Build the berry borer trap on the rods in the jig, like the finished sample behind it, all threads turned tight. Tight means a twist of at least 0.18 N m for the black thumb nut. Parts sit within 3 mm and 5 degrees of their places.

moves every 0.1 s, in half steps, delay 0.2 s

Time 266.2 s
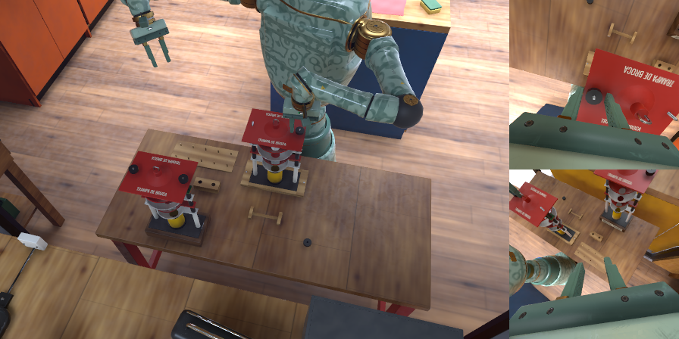C556 R418728509528585454414500449037e414713599 L530763465500600500400500509040e597711439

L500498502500394500500
L500498502500396500500
L500498500500396500500
L502500500500394500500
L502500500500394500500
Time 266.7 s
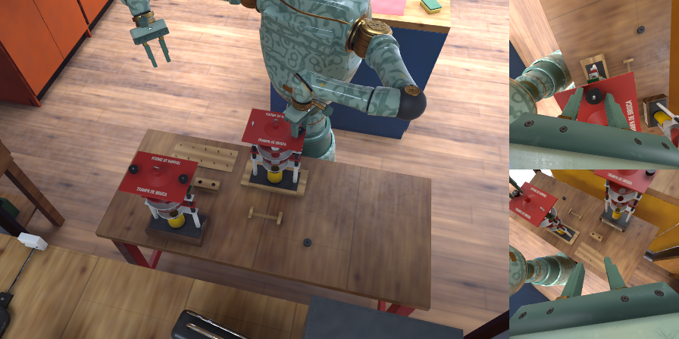C556 R418728509528585454414500449037e414713599 L530763465500600500438500422040e598704439

L500498500500396500500
L500498500500396498500
L501500502500394498500
L501500502500394500500
L502498500500394500500e499480506
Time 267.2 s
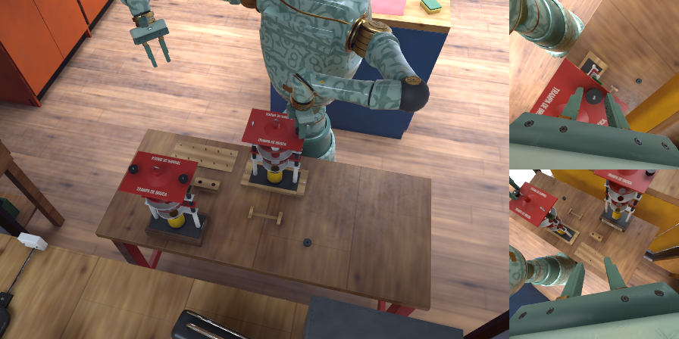C556 R418728509528585454414500449037e414713599 L530763464501600500530500405040e597697440

L500498500500394500500
L500500500500394500500
L500500500498394500500
L501498502498394500500
L501498502500402500500
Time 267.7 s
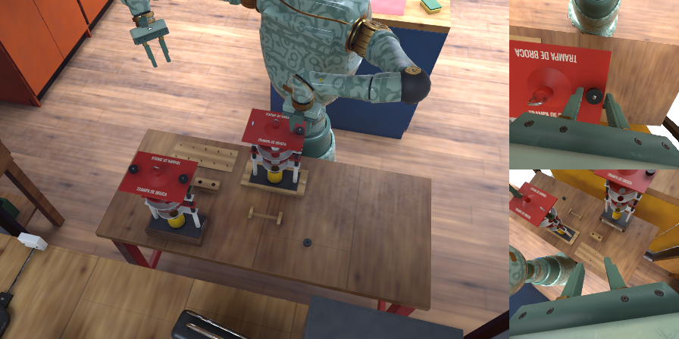C556 R418728509528585454414500449037e414713599 L530763465501600500596500473040e597690442

L500498500500438500500
L500500500500478500500
hold
L502500500
hold
